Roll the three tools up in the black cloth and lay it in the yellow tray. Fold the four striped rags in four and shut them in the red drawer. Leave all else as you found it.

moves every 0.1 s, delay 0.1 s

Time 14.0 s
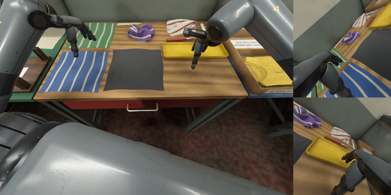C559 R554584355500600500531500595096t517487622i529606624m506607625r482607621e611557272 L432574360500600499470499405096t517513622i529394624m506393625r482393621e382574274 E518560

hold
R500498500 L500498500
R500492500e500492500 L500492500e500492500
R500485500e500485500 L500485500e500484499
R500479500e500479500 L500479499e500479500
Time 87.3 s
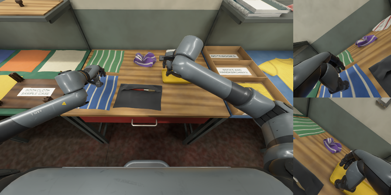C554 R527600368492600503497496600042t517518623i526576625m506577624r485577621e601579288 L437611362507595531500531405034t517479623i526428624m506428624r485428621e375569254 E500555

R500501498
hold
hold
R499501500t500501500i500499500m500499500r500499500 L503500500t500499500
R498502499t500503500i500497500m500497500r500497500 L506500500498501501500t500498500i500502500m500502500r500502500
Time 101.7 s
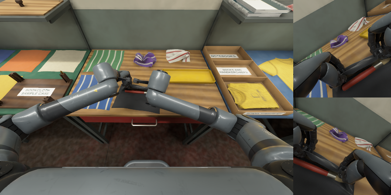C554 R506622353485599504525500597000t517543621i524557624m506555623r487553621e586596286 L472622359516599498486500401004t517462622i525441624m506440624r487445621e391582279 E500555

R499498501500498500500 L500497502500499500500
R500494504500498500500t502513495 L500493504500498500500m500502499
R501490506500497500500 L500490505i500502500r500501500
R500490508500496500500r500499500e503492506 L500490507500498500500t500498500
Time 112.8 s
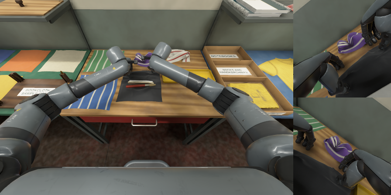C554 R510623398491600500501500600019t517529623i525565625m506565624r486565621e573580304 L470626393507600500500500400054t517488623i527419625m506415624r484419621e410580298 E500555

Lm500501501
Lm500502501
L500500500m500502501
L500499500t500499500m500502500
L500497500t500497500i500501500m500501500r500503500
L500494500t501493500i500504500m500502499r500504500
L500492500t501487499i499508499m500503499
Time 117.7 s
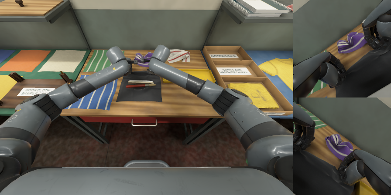C554 R510626397493600500501500600000t518545619i524556623m506559623r486558621e573582304 L470626393507600500500500400000t518456620i525442623m506442623r486441621e410581298 E500555

R500501498t501502499r500498500 Li499507498r500502500
R500501498t501505498i500494498m500498500r500497500 Lm500502500r500502500
Rt501507498m500498500 L500500499t501492497i499508498
R499501499i500494498m500498500 Lt501491497m500503500
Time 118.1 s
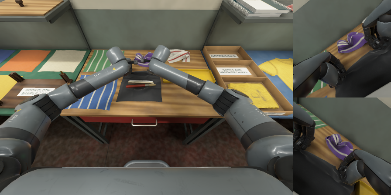C554 R510626396493600500501500600000t518544620i524555623m506557622r487556621e574582303 L470626393507600500500500400000t518456620i525442623m506443623r487444621e410581298 E500555

Rt501508497m500498500r500499500 Li499508497r500501500
Ri499493498m500498500r500499500 Lt501490496i499509497m500503499r500501500
Ri499492498r500499500 Lr500502500
Rt502508497m500498500r500499500 Lm500503499
R500501500i499492497r500499500
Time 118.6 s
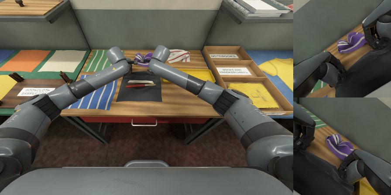C554 R510626396493600500501500600000t517546620i524555624m506555623r487554621e573582303 L470626393507600500500500400000t517456621i524443624m506444623r487447621e409581297 E500555

Rt502509497i499492497m500498500r500499500 Lt502490496
Ri499491497r500499500
Rm500498499r500499500 Li499509497m500503499
R500501499t502510496r500499500 Lt502489496
R500500499m500497499r500499500 L500499500m500504499
R500498498501500500500i499491496r500499500 L500498499501500500500
R500495496502500500500t500494503i500498501m500500502r500497500 L500495497502500500500r500501500
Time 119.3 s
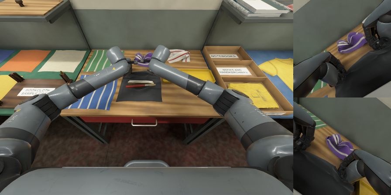C554 R510626396493600500501500600000t517546621i524555624m506554623r487552621e574582303 L470626392507600500500500400000t517456621i524443624m506445624r487447621e409581297 E500555

R500492495502500500500t500496503i500497501m500498502r500496500 L500492496502500500500i499510496m500504498
R500491495502500500500t500498502i500495500m500497501 L500491496503500500500
R500492495503500500500t500503501i499493499m500495500 L500492496503500500500t502488495
R500492495503500500500t500505500m500495499 L500492496502500500500
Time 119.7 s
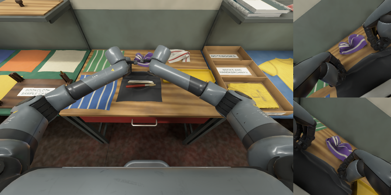C554 R510623394493600504501496600000t516541624i524553625m506552625r487548621e576582302 L470623391507600504500504400000t517456621i524443624m506445624r487448621e408581296 E500555

R500492494502500500500t501505499i500496499m500498499 L500492496502500500500
R500492495502500500500t502513496i499492497m500496498 L500492496502500500500e494496498
R500493495502500500500t503520492i499487495m500494497 L500493496502500500500
R500495496t503523491i499485494m500492497 L500495497
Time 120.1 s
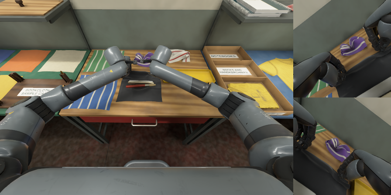C554 R509619392493599508501492600000t516542624i524551625m506550625r487548621e578583301 L470620389507599507500507400000t517456621i524443624m506445624r487448621e405580295 E500555

R500497498501500500500t501500499i500498499m500501499r500502500 L500497498501500500500
Rt501499500i500502500m500501500r500504500
Rm500502500
Rt501501499m500501500
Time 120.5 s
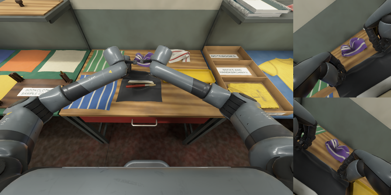C554 R509618391493599509501491600000t515540624i524550625m506551625r487550621e579583300 L470618389507599509500509400000t517456621i524443624m506445624r487448621e404580294 E500555

hold
Rt501502499m500499500
Rt501504499i500501500m500499500
hold
Ri500502500
hold
Rt501503499
hold
hold
Rt501504499
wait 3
R500499500499497500500t501503499
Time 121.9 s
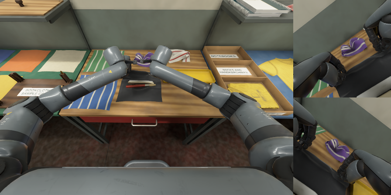C554 R509618391493599509501491600000t515539624i524549624m506551625r487552621e579583300 L470618389507599509500509400000t517456621i524443624m506445624r487448621e404580294 E500555

R500498500499494500500i500504500
R501498501499490499500t501498500i501509502m500504500r500504500
R501498501498486499500t501499500i501507501m500502500r500503500
R500498502498484499500t500493500i501511500m500508500r499507500
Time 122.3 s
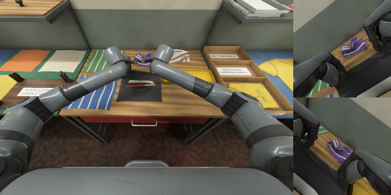C554 R509618391493600507492493599000t515539624i524551625m506552625r487552621e581582301 L470618389507599509500509400000t517456621i524443624m506445624r487448621e404580294 E500555

R500498502498483499500t500499500i501507501m500502500r500501500
R500499501498482499500t500495500i501507499m500506500r500505500
R500499501498482499500t501499500i500501499m500502500r500502500e504487505
R500499501498482498500t501493500i501505499m500507500r499507500
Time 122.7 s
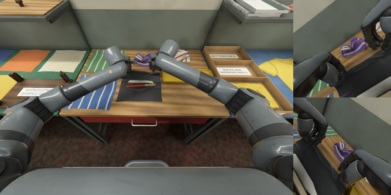C554 R510617392494600502466496594007t516535624i525560626m506557625r487557621e583578302 L470618389507599509500509400000t517456621i524443624m506445624r487448621e404580294 E500555

R500499501499483498500t501498500i500501500m500502500r500502500
R499499501499483499500t500494500i501506500m500506500r499506500
R500499501500482499500t500499500i500502500m500502500r500502500
R500499501500482499500t500494500i501506500m500506500r499506500
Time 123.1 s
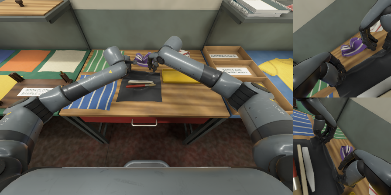C554 R510617392497600498443500582016t517530624i525563625m506563625r486563621e583573304 L470619389507599509500509400000t517456621i524443624m506445624r487448621e404580294 E500555

R500500501500482499500t500499500i500501500m500501500r500502500
R499501501501482500500t500495500i500505500m500505500r500505500
R500501500501483500500t500498500i500501500m500501500r500502500
R501502500500483499500t500496500i500504500m500504500r500504500
